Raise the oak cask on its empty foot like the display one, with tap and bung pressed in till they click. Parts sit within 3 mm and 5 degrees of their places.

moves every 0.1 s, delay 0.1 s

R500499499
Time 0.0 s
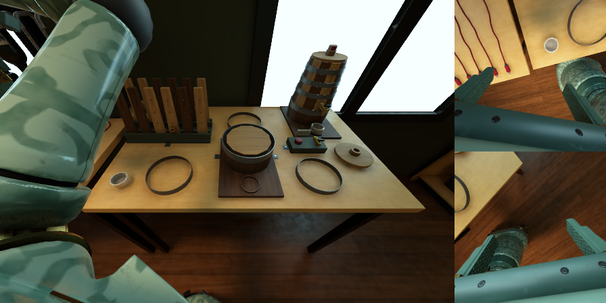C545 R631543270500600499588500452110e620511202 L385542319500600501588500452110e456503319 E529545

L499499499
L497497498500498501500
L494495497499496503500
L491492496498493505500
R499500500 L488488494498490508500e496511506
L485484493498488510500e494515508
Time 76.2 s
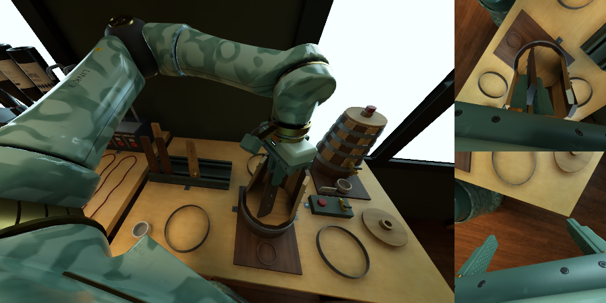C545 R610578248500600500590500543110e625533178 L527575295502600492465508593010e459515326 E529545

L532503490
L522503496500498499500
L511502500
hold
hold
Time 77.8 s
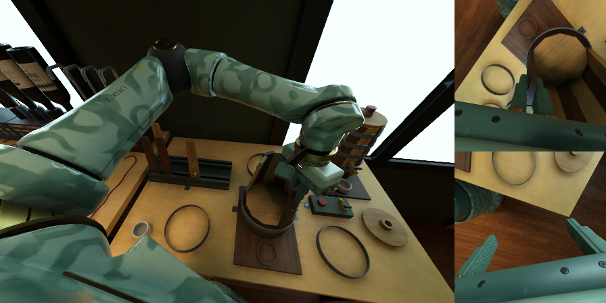C545 R610578248500600500590500543110e625533178 L538586293504599490462511592010e469523326 E529545

L499500500501500500514
hold
hold
hold
L500497500500500501509
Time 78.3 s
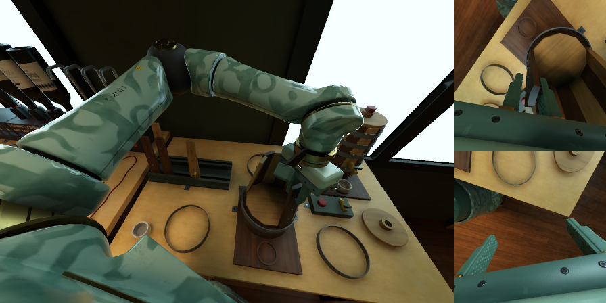C545 R610578248500600500590500543110e625533178 L537587293504599491462510592024e469523326 E529545

L499488501
L497478504500500500507
L487470512500501499500
L475469521500502500500
L462476530500505500500
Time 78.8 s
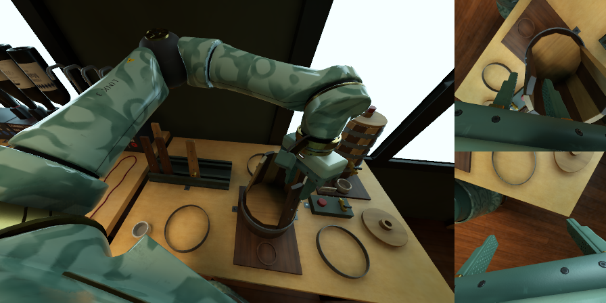C545 R610578248500600500590500543110e624533178 L534577297504599491463510592040e462516326 E529545

L454486536499508500500
L450493539499510500500
L449495539499512501500
L448498538500512501500
L448501538500512501500
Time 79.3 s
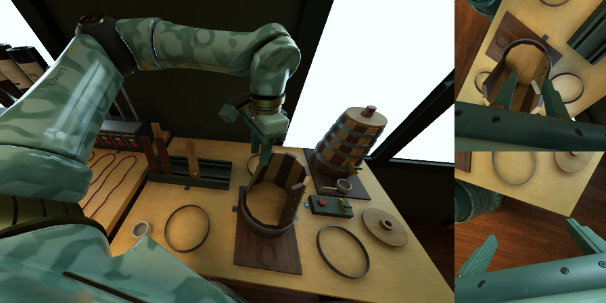C545 R610578248500600500590500543110e625533178 L510571316502599488478512597040e434515328 E529545

L448505538499511501500
L448509538499511501500
L449514538499512500500
L450518538499512500500
L452522537499511501500e472508490
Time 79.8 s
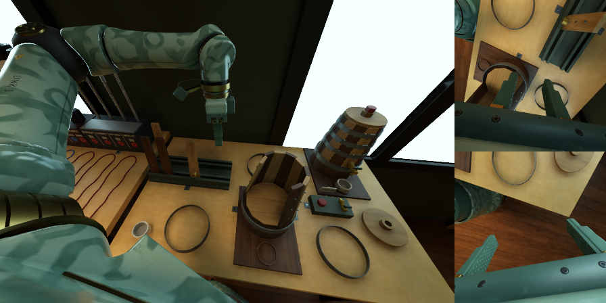C545 R610578248500600500590500543110e625533178 L481576337500599485501515599040e412519323 E529545

L453524537500510501500
L459523532500508501500
L466522526
L476518518501502501500
L486513511
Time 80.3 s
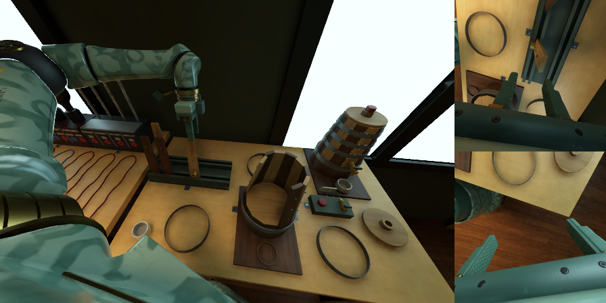C545 R610578248500600500590500543110e625533177 L462587351498599484512516598040e404524320 E529545

L494507504
L498502501500500500500
hold
hold
L500507498500500501493
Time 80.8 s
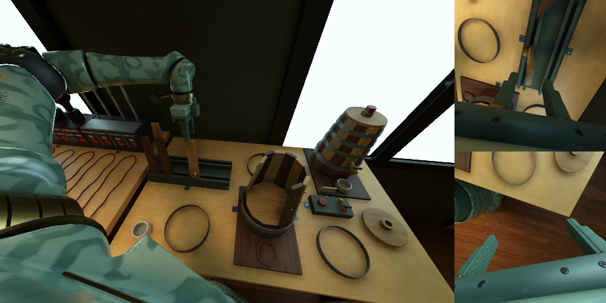C545 R610578248500600500590500543110e625533178 L460589353498599484512516598040e403525320 E529545

L500516497500501501485
L499522496
L499524496499500500497
L499520497
L500513498
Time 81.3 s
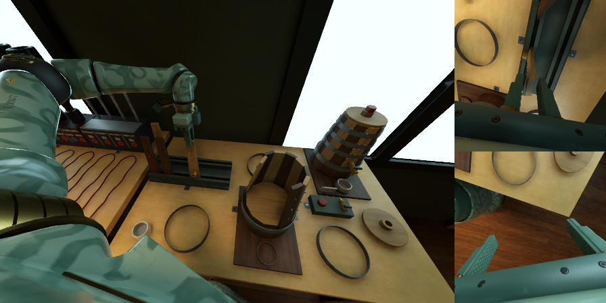C545 R610578248500600500590500543110e625533178 L460598351497599483513517598022e404529321 E529545

L500506498
L500501499501500500478
hold
hold
hold
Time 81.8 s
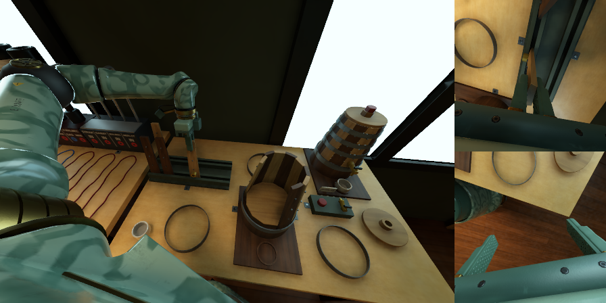C545 R610578248500600500590500543110e625533178 L460601351497599484513517598010e403529321 E529545

L500498500
L500489501
L502479500
L510469492
L520466482501500500500
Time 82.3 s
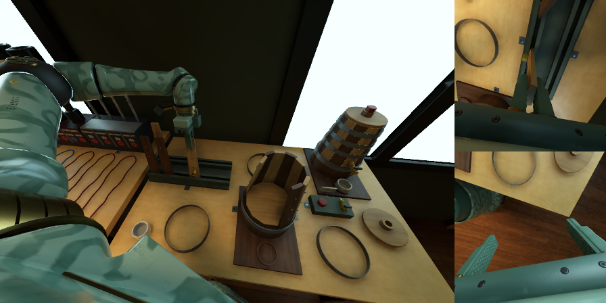C545 R610578248500600500590500543110e625533177 L462593350497599484513516598010e403526320 E529545

L530470471501500500500
L537476464e514487505
L541481460501500499500e520487507
L542484460501500499500e524486508
L542486459e529488509
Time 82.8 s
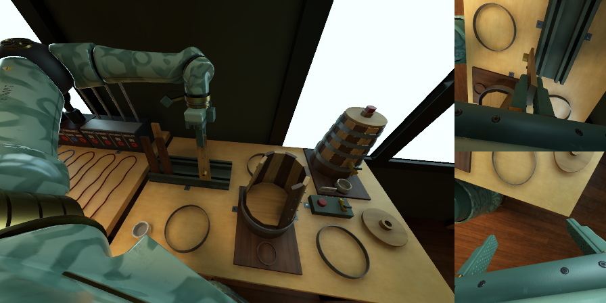C545 R610578248500600500590500543110e625533178 L479582334497599487513513598010e412520323 E529545

L542486459501500499500e535492510
L542488459e538492509
L543488458501500499500
L543491458
L544492458501500499500
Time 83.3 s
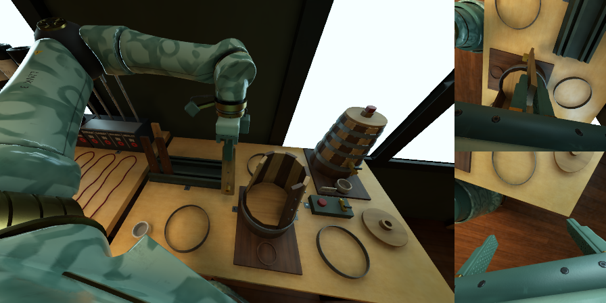C545 R610578248500600500590500543110e625533178 L503575311497599490513510599010e433514327 E529545

L544495458
L543497461
L540500467
L535504475
L525506486
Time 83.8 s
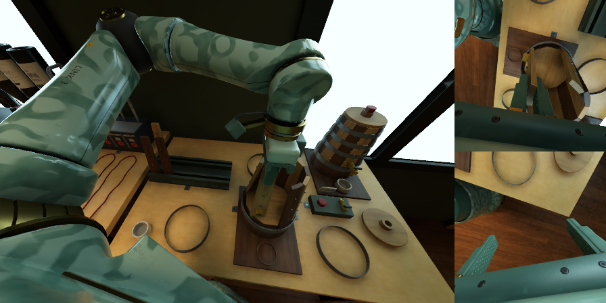C545 R610578248500600500590500543110e625533178 L522574294497600491513509599010e458513326 E529545

L516506493
L508503498
L503501499501500500500
hold
hold
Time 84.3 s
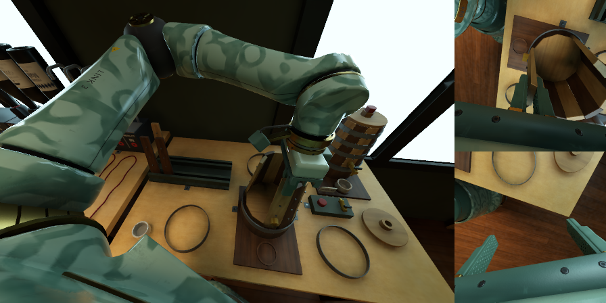C545 R610578248500600500590500543110e625533178 L528576292498600492513509599010e464514325 E529545

L500504501499499500500
L501509501498499500500
L501511501
L501511500
L500512500
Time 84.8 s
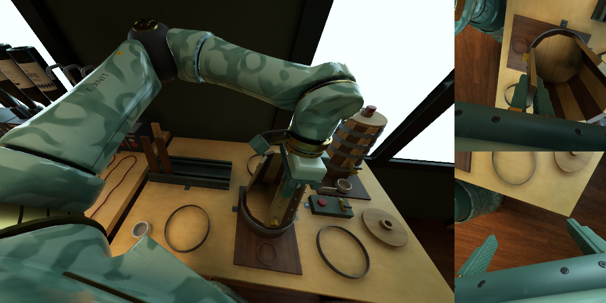C545 R610578248500600500590500543110e625533178 L529580292498599490512510599010e464517326 E529545

L500514501
L500514502
L500511501
L500505501
hold
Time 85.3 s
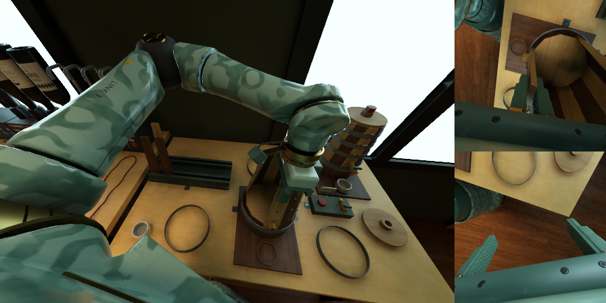C545 R610578248500600500590500543110e625533178 L529587292498599489512511599010e464521327 E529545

hold
hold
L500500500501500500514
hold
hold
hold
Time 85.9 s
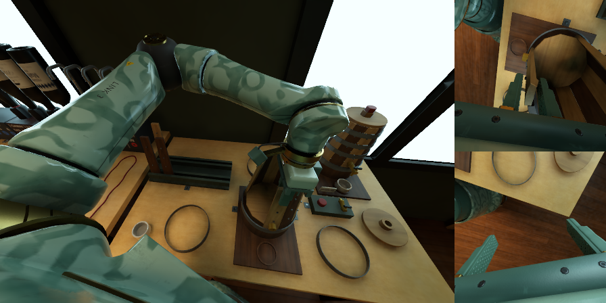C545 R610578248500600500590500543110e625533178 L529587292498599489512511599024e465521327 E529545

L500494500501500500509
L500483502
L495471506500494500507
L485462511500485502500
L473464517500475503500
